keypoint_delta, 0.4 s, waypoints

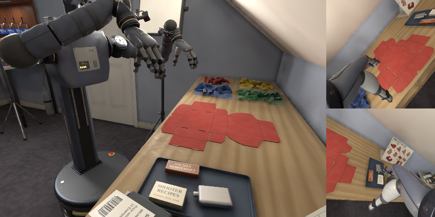R -47 117 591, 0 100 0, 78 0 -63, 96, tips 15 -12 123, 21 106 124, 4 106 125, -13 107 122, -28 104 102. L 110 164 1004, 0 100 0, -78 0 63, 96, tips 15 12 123, 21 -106 124, 4 -106 125, -12 -107 122, -28 -104 102. Base. Camera 1177, 0 39 92, 100 0 0

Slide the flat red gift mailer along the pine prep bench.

R499500499500500500500500500 L500500500499500499499500499 B500500575
